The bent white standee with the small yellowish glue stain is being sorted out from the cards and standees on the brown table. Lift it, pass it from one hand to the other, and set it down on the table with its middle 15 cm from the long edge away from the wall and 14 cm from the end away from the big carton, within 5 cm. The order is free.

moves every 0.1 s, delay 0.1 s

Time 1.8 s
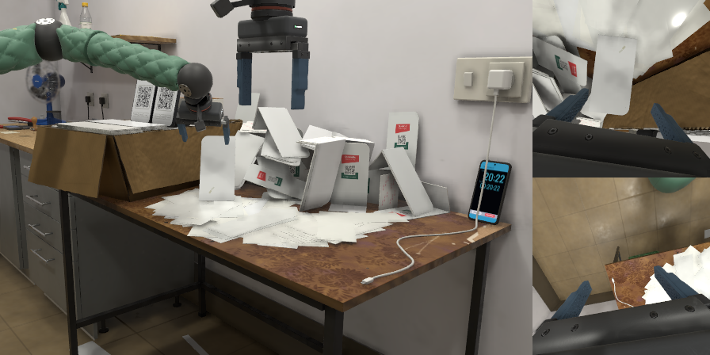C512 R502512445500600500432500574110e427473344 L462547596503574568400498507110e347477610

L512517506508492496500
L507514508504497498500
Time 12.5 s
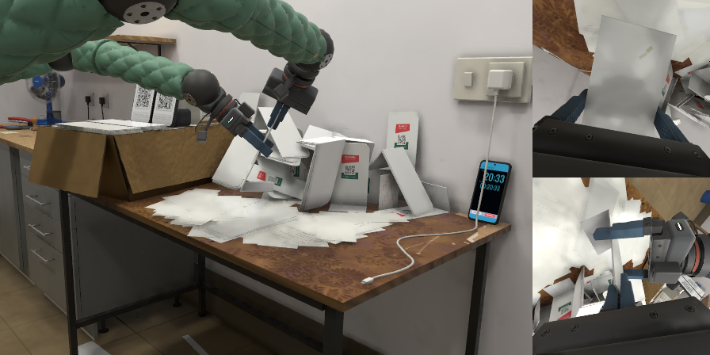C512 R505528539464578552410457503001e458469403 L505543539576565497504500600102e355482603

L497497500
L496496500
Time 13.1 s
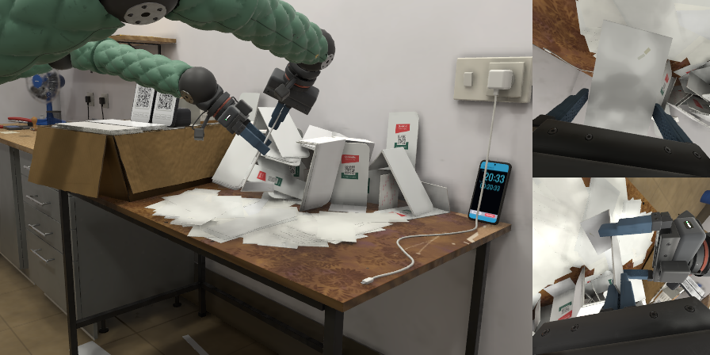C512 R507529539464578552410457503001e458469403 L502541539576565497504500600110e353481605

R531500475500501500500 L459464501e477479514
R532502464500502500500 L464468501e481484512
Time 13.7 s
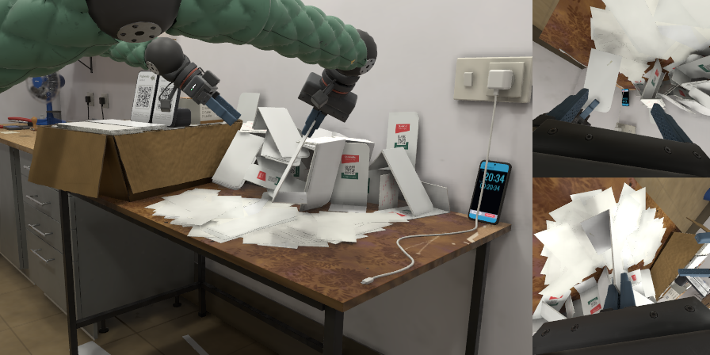C512 R527532517466577553410456506001e458477394 L484525539576565497504500600110e339468613

R521514452500503500500
R517517455500502500500
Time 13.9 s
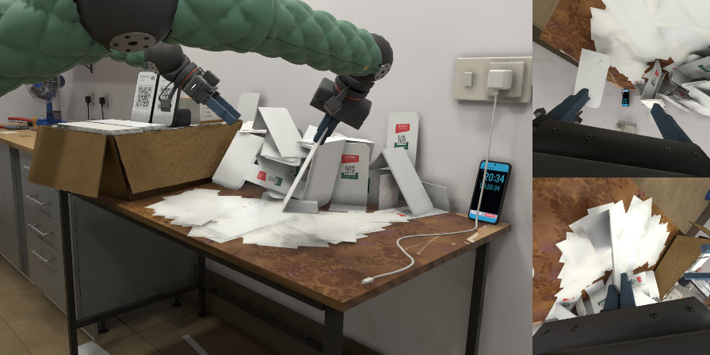C512 R531535509467578553410456508001e458478391 L484525539576565497504500600110e339468613

R514521457500502500500
R511525464 L498498501
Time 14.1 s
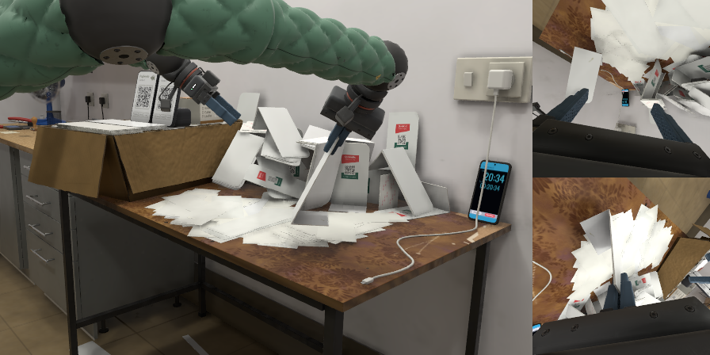C512 R535538500467577554411456509001e457482386 L484525539576565497504500600110e339468613

R508525474
R503521486
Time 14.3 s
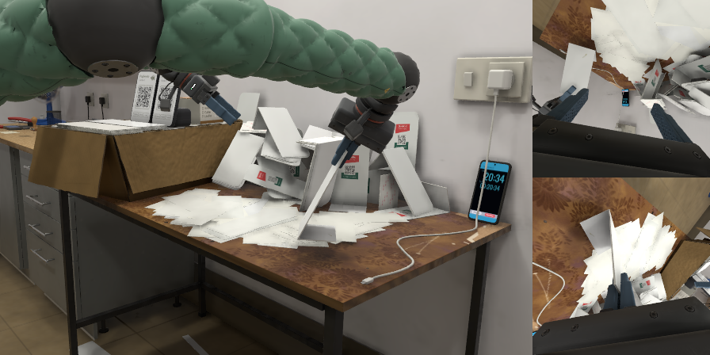C512 R538544492468577555411456510001e456486382 L484525539576565497504500600110e339468613

R500515493499501499500
R498507498
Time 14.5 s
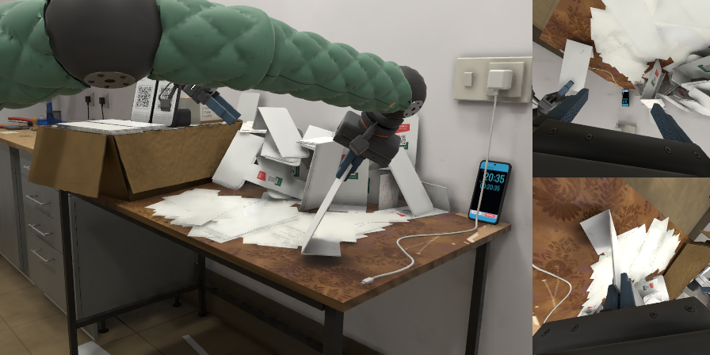C512 R539549488468577555411456510001e456488380 L484525539576565497504500600110e339468613

R498500499500500500500
hold
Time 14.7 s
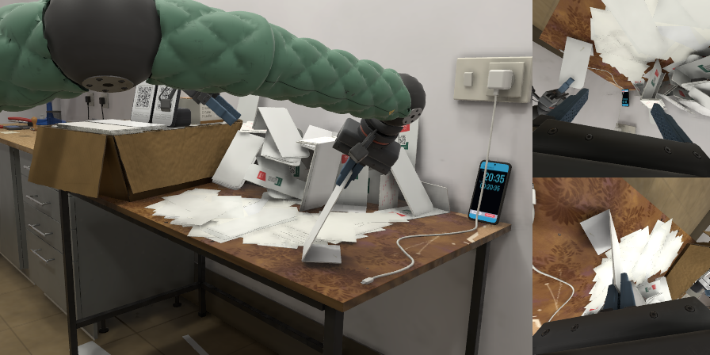C512 R539552488469578554411457511001e456488380 L484525539576565497505500600110e339468613

R499498500
hold
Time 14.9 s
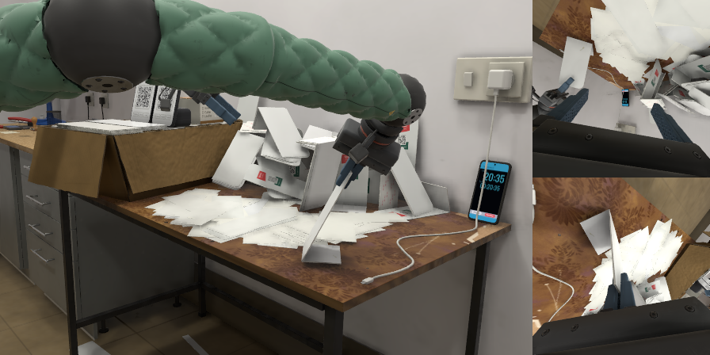C512 R539552487468578555411456511001e456489380 L484525539576565497505500600110e339468613

hold
hold
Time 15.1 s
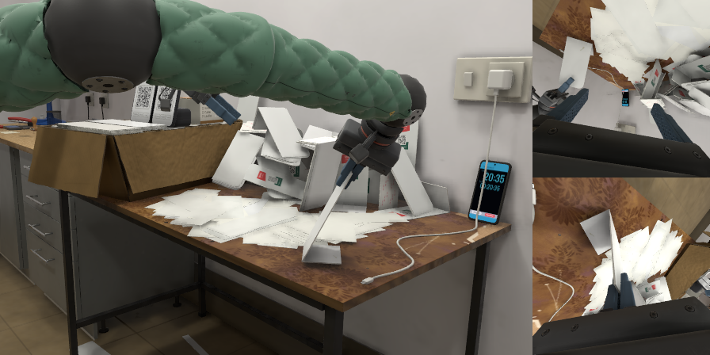C512 R539552487468578554411456511001e456489380 L484525539576565497504500600110e339468613

hold
hold
R498499500
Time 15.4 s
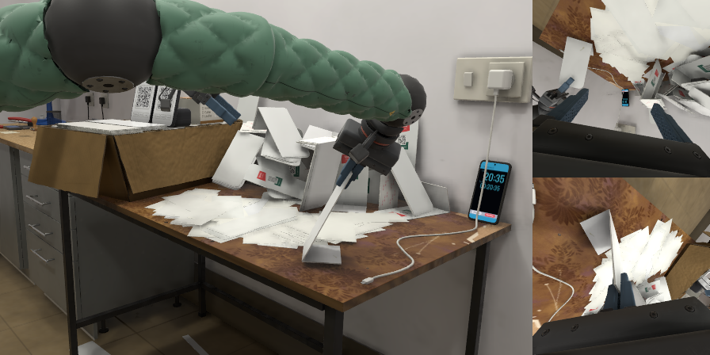C512 R539552488468578554411456511001e456489380 L484525539576565497504500600110e339468613

R498500500
R498502500
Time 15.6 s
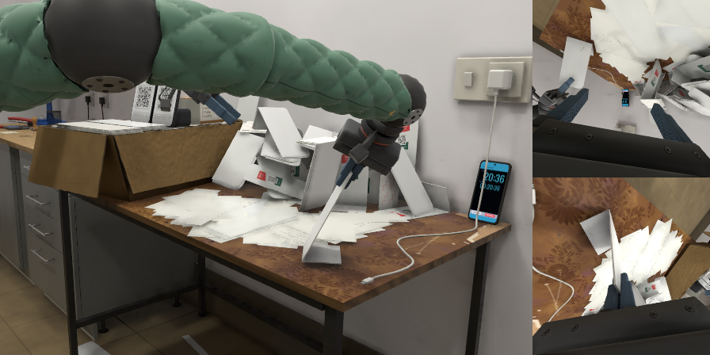C512 R539552488468578554411456511001e457489380 L484525539576565497504500600110e339468613

R499502500 L498499500
R499501500
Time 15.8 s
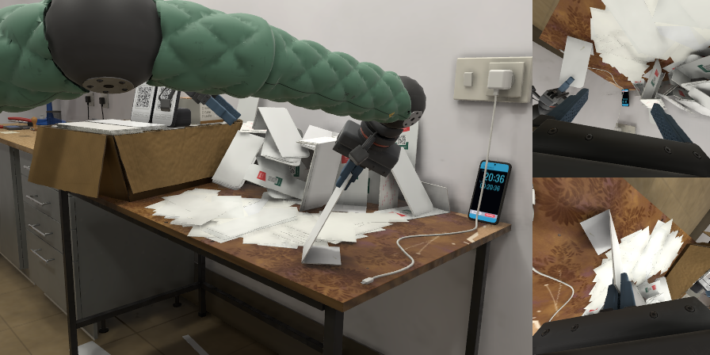C512 R539553488468578554411456511001e457489380 L484525540576565497504500600110e339468613

R498500500
R498501500
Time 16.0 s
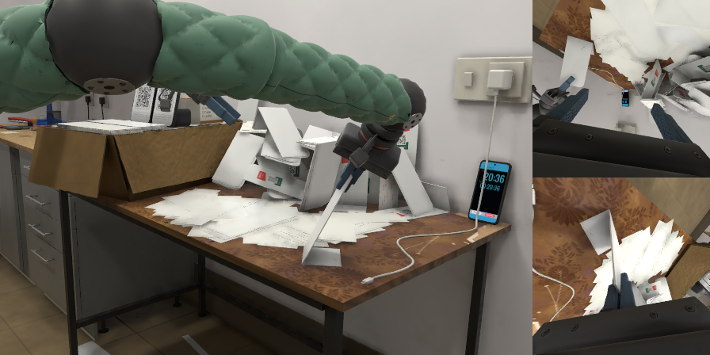C512 R539554488468578554411456511001e457489380 L484525540576565497504500600110e339468613

R498498500
hold
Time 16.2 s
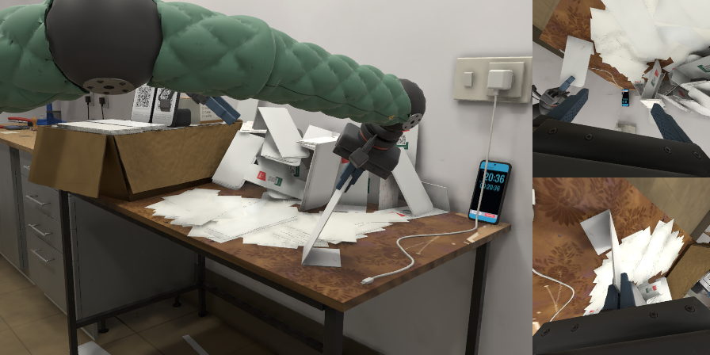C512 R539554488468578554411456511001e457489380 L484525540576565497504500600110e339468613

hold
hold
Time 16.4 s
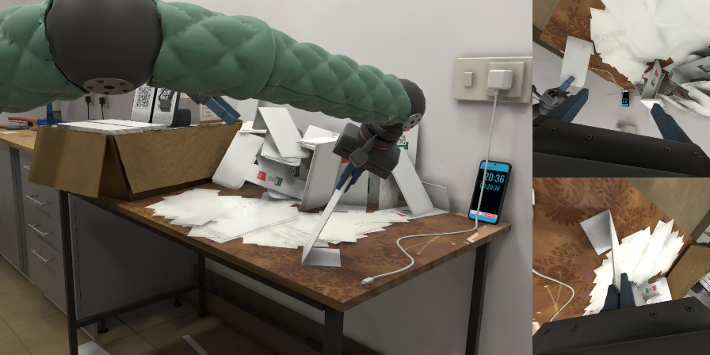C512 R539554488468578554411456511001e457489380 L484525540576565497504500600110e339468613

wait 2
R498498499500500500540
R499497499500500500540
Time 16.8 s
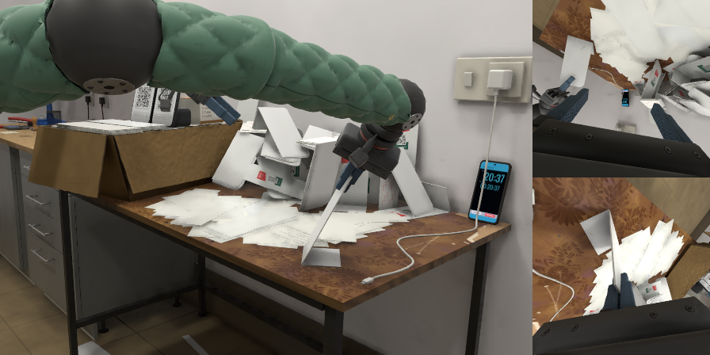C512 R539554488468578554411456511001e457489380 L484525540576565497504500600110e339468613

R499496498500500500540
R499495498500500500520
